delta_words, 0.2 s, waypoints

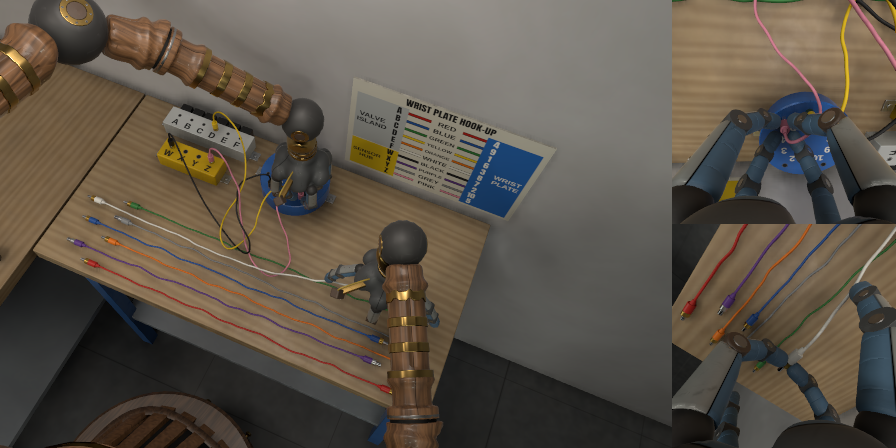R 146 1158 414, -2 100 1, 39 0 92, 6, tips 0 -6 161, 116 0 177, 0 20 161, -122 0 174. L -26 1167 675, -1 100 2, -93 0 -37, 19, tips 0 20 178, 19 0 178, 0 -18 178, -19 0 178. Base. Camera 1243, 4 89 45, 100 -5 0

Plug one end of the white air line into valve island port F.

R left 1 up 50 tipaway 2 tipleft 4 close 6t500507494i499500500m501488492r506500503 L up 4 near 1 tipaway 0 open 7t500503500i503500501m500496501r496500501 B500500500
